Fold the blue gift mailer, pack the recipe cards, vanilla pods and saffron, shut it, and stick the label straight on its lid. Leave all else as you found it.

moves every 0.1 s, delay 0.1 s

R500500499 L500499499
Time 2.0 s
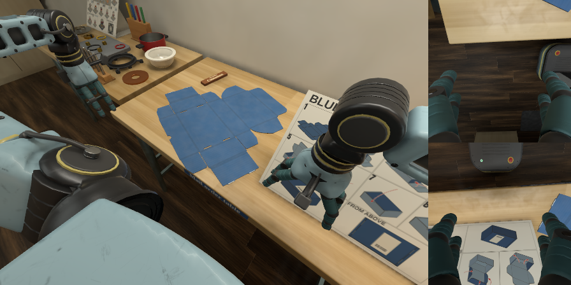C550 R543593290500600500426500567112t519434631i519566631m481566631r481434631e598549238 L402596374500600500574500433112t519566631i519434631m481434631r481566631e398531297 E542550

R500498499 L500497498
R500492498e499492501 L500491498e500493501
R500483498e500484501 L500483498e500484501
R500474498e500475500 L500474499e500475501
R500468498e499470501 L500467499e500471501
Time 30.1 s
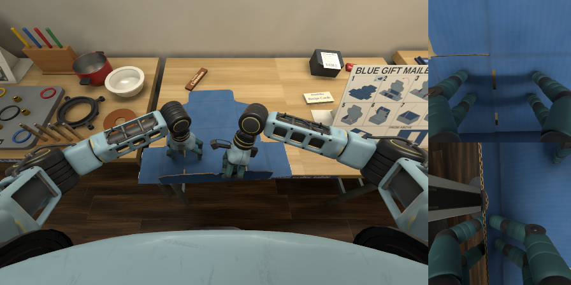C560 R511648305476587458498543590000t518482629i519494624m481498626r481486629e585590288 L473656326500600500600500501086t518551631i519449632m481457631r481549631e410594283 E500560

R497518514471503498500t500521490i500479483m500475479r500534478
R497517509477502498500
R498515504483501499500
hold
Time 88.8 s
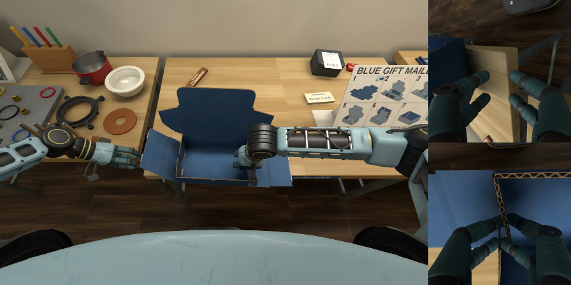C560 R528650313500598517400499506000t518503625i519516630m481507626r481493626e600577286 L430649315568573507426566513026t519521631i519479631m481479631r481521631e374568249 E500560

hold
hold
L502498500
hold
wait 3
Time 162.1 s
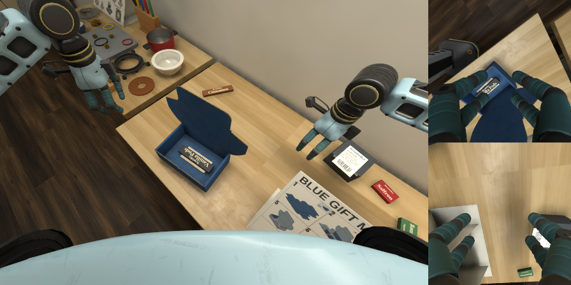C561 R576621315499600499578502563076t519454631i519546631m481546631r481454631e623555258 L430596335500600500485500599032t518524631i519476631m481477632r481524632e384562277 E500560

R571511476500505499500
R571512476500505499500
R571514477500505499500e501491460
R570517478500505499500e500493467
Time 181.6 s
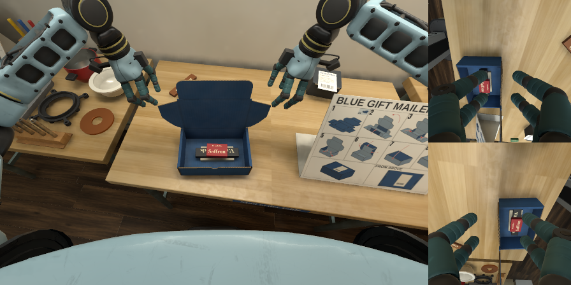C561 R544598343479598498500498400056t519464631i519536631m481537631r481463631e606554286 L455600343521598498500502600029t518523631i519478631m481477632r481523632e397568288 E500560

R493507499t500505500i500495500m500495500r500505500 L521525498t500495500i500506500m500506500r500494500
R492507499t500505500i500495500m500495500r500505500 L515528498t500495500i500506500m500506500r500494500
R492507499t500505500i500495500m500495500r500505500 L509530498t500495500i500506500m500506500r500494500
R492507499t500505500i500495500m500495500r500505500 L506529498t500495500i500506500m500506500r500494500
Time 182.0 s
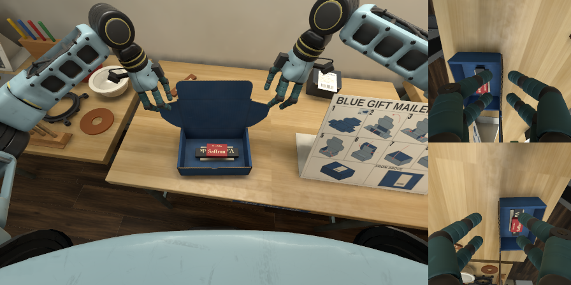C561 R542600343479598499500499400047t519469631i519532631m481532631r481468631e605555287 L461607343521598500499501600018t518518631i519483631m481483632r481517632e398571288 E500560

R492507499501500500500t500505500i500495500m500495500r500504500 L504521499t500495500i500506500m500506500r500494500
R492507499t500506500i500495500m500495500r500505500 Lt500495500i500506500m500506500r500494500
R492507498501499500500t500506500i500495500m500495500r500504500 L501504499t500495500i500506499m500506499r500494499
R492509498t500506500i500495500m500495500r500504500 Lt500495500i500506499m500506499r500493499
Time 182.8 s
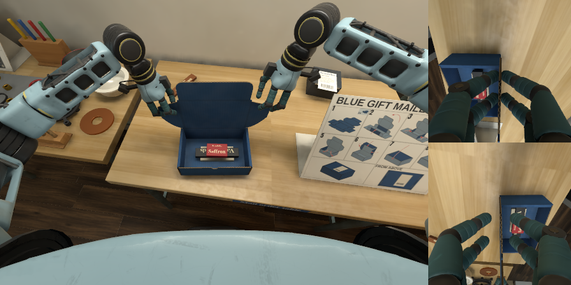C561 R538607343479598500500500400022t519483631i519521631m481521631r481477631e603557289 L463615343521598500499500600000t518508632i519493632m481492632r481508632e399574288 E500560

R496521499t500506500i500495500m500495500r500504500 Lt500476483i500537469m500537470r500462469
Rt500506500i500495500m500495500r500504500 Lt500477484i500536470r500463470
Rt500506500i500495500m500495500r500504500 Lt500477485i500536471
R499500498501502500500t500506500i500495500m500495500r500504500 L500499498500499500500m500536471
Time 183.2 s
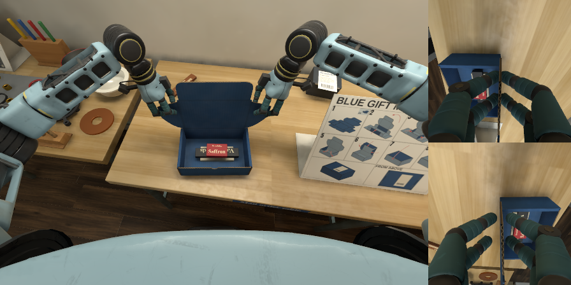C561 R536614343479598500500500400010t519490631i519515631m481516631r481482631e602560289 L463615342521598500499500600000t518507629i519495630m481494631r481506631e399574287 E500560

R499499496501508500500i500495500m500495500r500504500 L500499496500493500500
R499499493500516500500i500495500m500495500r500498500 L500499493500484500500
R499499490500525500500i500499499m500499499r500500501 L501499490500475500500
R498500488500532500500t500512494i500485493m500485493r500515494e507498494 L502499488500468500500
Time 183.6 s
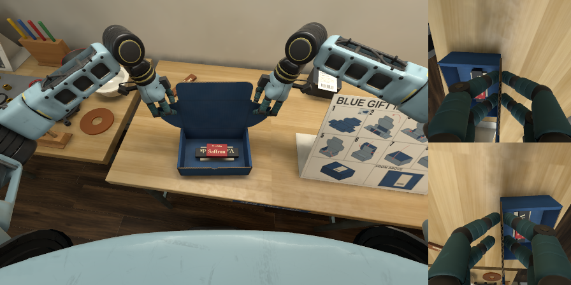C561 R536614342479598502490500400000t519494632i519511632m481511632r481484631e603560288 L463615341521598502489501599000t518507629i519495630m481494631r481506631e398575286 E500560

R497500487500537500500t499522486i500471482m500471482r500530484e507497494 L504499487500463500500
R495499487500539500500t499528480i500464473m500463473r500537475 L506499487500461500500
R494499487500540501500i500465474m500466475r500527481 L507499487500460500500
R492499488500541501500t500526482 L508500488500459500500
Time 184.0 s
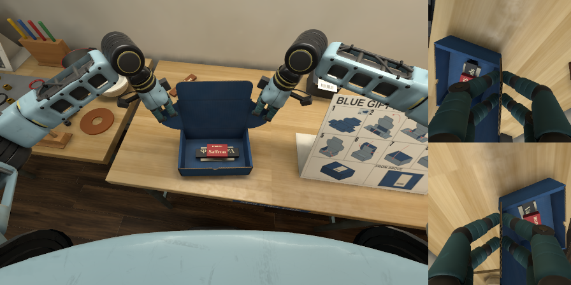C561 R535615340481598509458501409000t519496631i519508630m481508630r481495627e605560286 L464615339519598509457500590000t518507630i519495630m481494631r481506631e396576284 E500560

R490500489500541501500 L509500489500459500500
R489499490500542500500 L511499490500458500500
R488499491500542500500 L512499491500459500500
R487499492500542500500 L513499492500459500500
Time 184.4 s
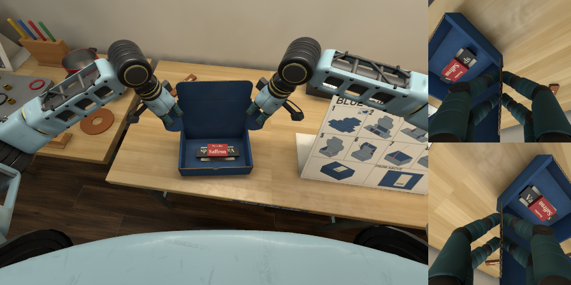C561 R532615336488598517419500441000t519496631i519508630m481508630r481495627e604561287 L467615335512598517418500558000t518507630i519495630m481494631r481506631e398579284 E500560

R487499493501541501500e485501513 L513500494499459500500e518506511
R487499495501541501500 L514500495500459500500
R486499496501541500500 L515499497500458500500
R486499498500541500500 L515499498500459500500e524502515
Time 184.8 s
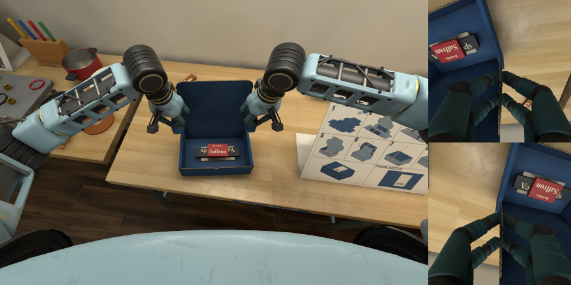C561 R529615334496598521403500477000t519496631i519508630m481508630r481495627e601561290 L470615334505598521402500522000t518507630i519495630m481494631r481506631e402580287 E500560

R486499499500539500500 L514499499500461500500e520494516
R488499500501534500500 L512500500500466500500e516488516
R491499500501523500500 L508499500500477500500e510488512
Le505492507
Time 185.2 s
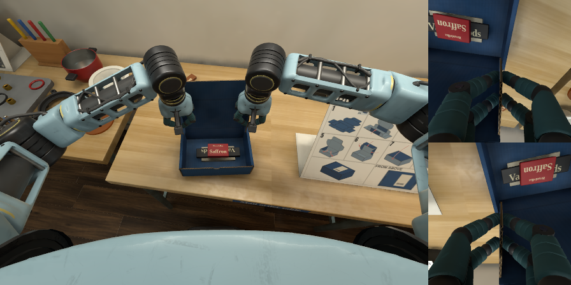C561 R525615334505598520402501520000t519496630i519508630m481507630r481495628e593562295 L474615334496598521402500479000t518507630i519495630m481494631r481506631e409580291 E500560

R498499499500505501500m500468477
hold
hold
Lt500477486
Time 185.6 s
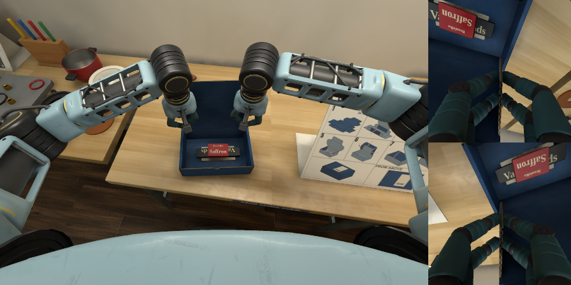C561 R524615334507598520405500531000t519496630i519508630m481507630r481495628e592563296 L475615334493598520405500469000t518507630i519495630m481494631r481506631e410577293 E500560

Rt500514492i500480489m500482490r500515491 Lt500488494i500520488m500521488r500479488
Rt499500500i500499500m500501500r500499500 L500499499500500500500t500500499i500499500m500499500r500499500
Rt500498500i500502500m500502500r500498500 Lt500502500i500498500m500498500r500502500
Rt500496500i500504500m500504500r500496500 Lt500503500i500496500m500496500r500504500
Rt500487499i500511500m500511500r500489501 Lt500510500i500487500m500488500r500512499
Rt500480499i500515500m500517501r500479502 Lt500525500i500476500m500476499r500526498
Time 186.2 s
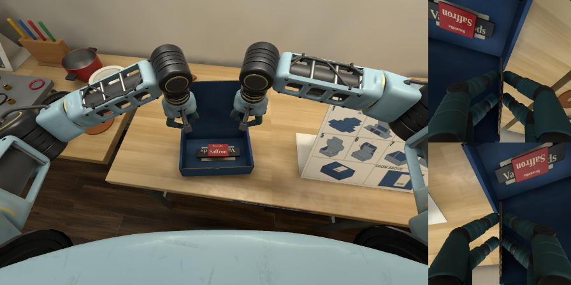C561 R524615335506598520405500531002t519492631i519510630m481510630r481492628e592563296 L475615334493598520405500468002t518511630i519493631m481491631r481509631e410577293 E500560

Rt500481499i500511501m500512501r500484503 Lt500533499i500473500m500474500r500527499
Rt500486499r500493502 Lt500530498i500480500r500519500
Rt500493499 L500500499t500521497m500486500
Ri500501500 Lt500509498m500490499
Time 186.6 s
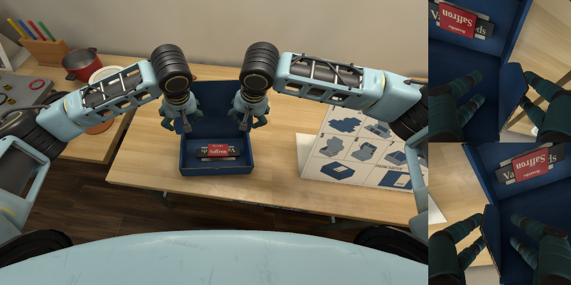C561 R524615335506598520405500531036t519471630i519523631m481523631r481475631e592563296 L475615334493598520405500469059t518543630i519468631m481468631r481534631e410577293 E500560

Rt500501500 Lt500492501m500492499r500501500
Rt500504500 Lt500486503m500494500
Rt500505501 Lm500496500
Rt500506501 Lt500493501
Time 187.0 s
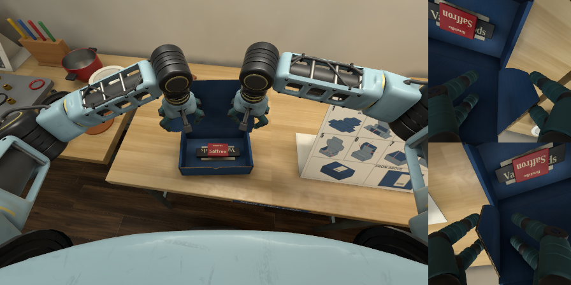C561 R524615335506598520405500531039t519468630i519524631m481524631r481476631e592563296 L475615334493598520405500469064t518544630i519464631m481460630r481537631e410577293 E500560

Rt500506501 Lm500499500
Rt500506500 Lm500500501
Rt500505500 Lm500501501
Rt500504500
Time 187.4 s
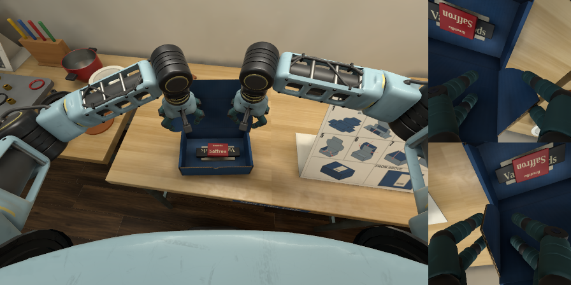C561 R524615335506598520405500531034t519474631i519524631m481524631r481476631e592563296 L475615334493598520405500469058t518537631i519463631m481459631r481537631e410577293 E500560

R501500499500497500500t500504500 L499499499500503500500m500502500
R502499498500491500500 L497499498500508500500m500502500
R504493497501487500500 L495493497500513500500m500502500
R505482494501484500500t500501499 L494482494500516500500m500502500
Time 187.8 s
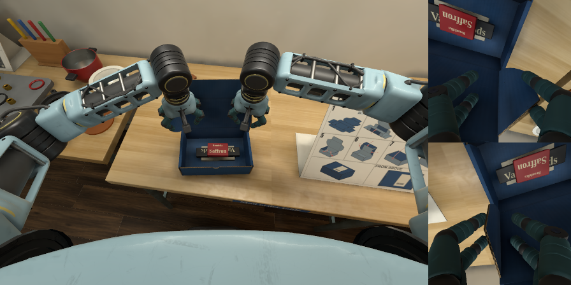C561 R524615334506598520404500528030t519478631i519524631m481524631r481476631e592563296 L475615334494598520404500471057t518537631i519463631m481461631r481537631e409577293 E500560

R505471492500484500500 L494472492500516500500e488484500
R505465491500484500500t500500499 L495465491500516500500e489476503
R502459495498495501500t500499500 L484467489498514496500e477476494
R498454504494513505500 L464473488494511490500e457482475
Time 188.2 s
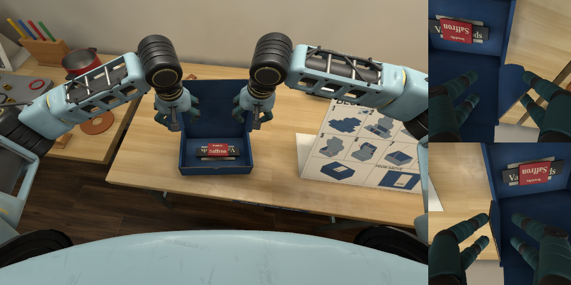C561 R526606332501598521400500509030t519478630i519524631m481524631r481476631e596558294 L473606332498598521400500490057t518537631i519463631m481462631r481537631e404571292 E500560

R493449512491531508500t500498500 L444481485491507484500e441487454
R489447516488541510500t500499500 L431485484489505480500
R486451515487545512500 L427487483488504479500
R485460514487545513500e482487511 L427487483487504479500
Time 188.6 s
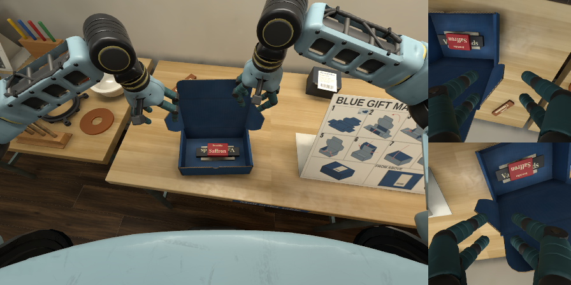C561 R524593335499599514406494533031t519476631i519524631m481524631r481476631e593554296 L460600328513598514401513498057t518537631i519463631m481463631r481537631e390568282 E500560

R485471512487545515500e485492508 L440488486489503483500
R484483511487545516500e490499505 L462491491493502489500
R483491510486544518500e494504503
R481498509486544519500
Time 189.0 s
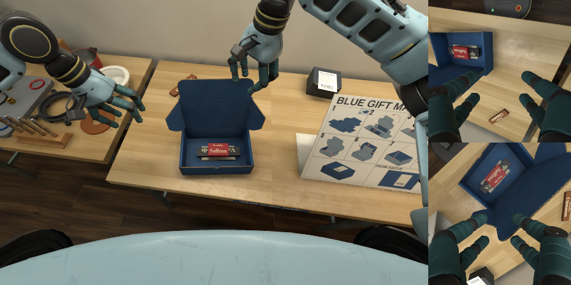C561 R520582340487599502434490575031t519476631i519524631m481524631r481476631e588551299 L441597324533594502406533499057t518537631i519463631m481463631r481537631e378562264 E500560

R481501508486544519500
R480503507487544519500 L500500498500500500500
R483503504489536516500
R490502502493523511500
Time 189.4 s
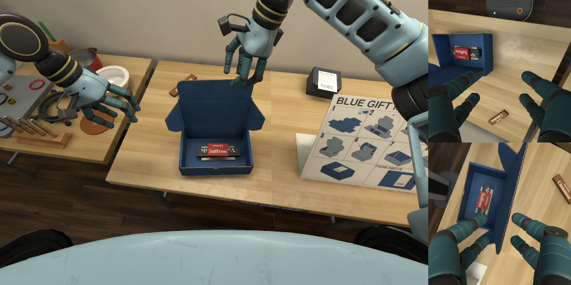C561 R512581342467594498479495598031t519476631i519524631m481524631r481476631e588554299 L439597323534594500406534499057t518537631i519463631m481463631r481537631e377562262 E500560

hold
hold
hold
L501499499
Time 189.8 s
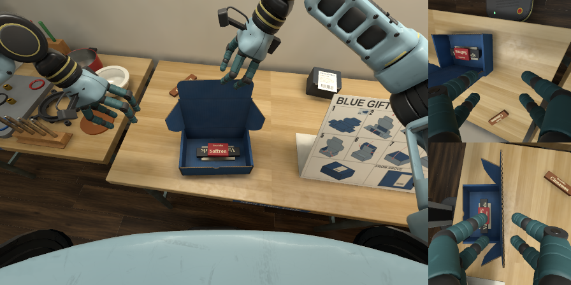C561 R509582343458591499499501600031t519476631i519524631m481524631r481476631e589557298 L439597323534594500406534499057t518537631i519463631m481463631r481537631e377562262 E500560

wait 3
L502498499
R502499498
hold
hold
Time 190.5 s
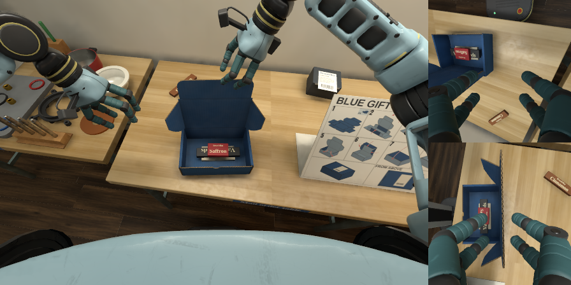C561 R509582343458591499499500600031t519476631i519524631m481524631r481476631e589557298 L439596323534594500406534499057t518537631i519463631m481463631r481537631e377562262 E500560

hold
hold
R498504502500499500500t500504500i500495500m500496500r500505500
R496509504500498500500
R494515504i500495500m500496500r500505500
